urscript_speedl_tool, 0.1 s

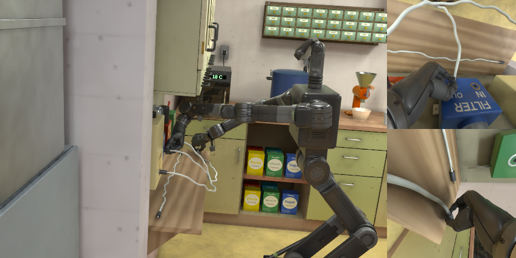R 75 777 2480, 5 73 68, -100 0 8, 5, tips 16 33 124, 16 60 125, 7 45 62, -10 43 56, -22 42 51. L -85 615 1955, -65 31 -69, -28 -95 -17, 0, tips 21 -43 120, 14 -68 126, 7 -45 63, -10 -43 56, -22 -42 51. Base. Camera 794, 2 25 97, 100 -6 0

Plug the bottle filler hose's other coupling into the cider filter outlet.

speedl(in_tool([0.000, 0.000, 0.000, 0.00, 0.00, 0.00]), a=5) # right
rq_move(255) # right
set_thumb([0.000, 0.000, 0.000]) # right
set_index([0.000, 0.000, 0.000]) # right
set_middle([0.000, 0.000, 0.000]) # right
set_ring([0.000, 0.000, 0.000]) # right
set_little([0.000, 0.000, 0.000]) # right
speedl(in_tool([0.000, 0.000, 0.000, 0.00, 0.00, 0.00]), a=5) # left
rq_move(255) # left
set_thumb([0.000, 0.000, 0.000]) # left
set_index([0.000, 0.000, 0.000]) # left
set_middle([0.000, 0.000, 0.000]) # left
set_ring([0.000, 0.000, 0.000]) # left
set_little([0.000, 0.000, 0.000]) # left
set_base([0.000, 0.000, 0.00])
